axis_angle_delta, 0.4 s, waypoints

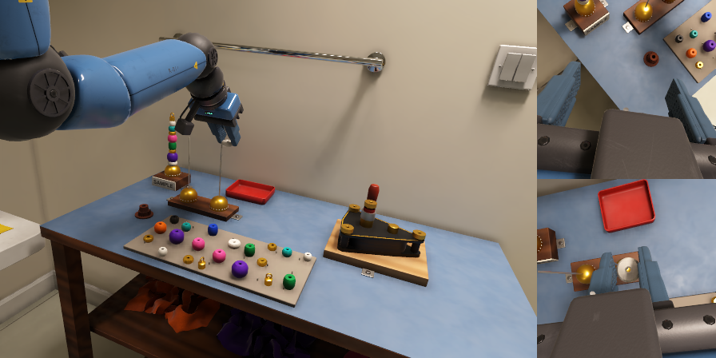R 585 -173 204, 64 3 -77, 5 -100 0, 26. L 464 120 239, 45 -45 -77, -70 -71 0, 94. Camera -67 -547 399, 86 35 -36, 41 -91 10

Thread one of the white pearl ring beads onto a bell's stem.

right position: 1.4 2.4 0.9; rotation: 0.82 0.20 0.54 0.2; gripper: 0.0
left position: 0.0 0.0 0.0
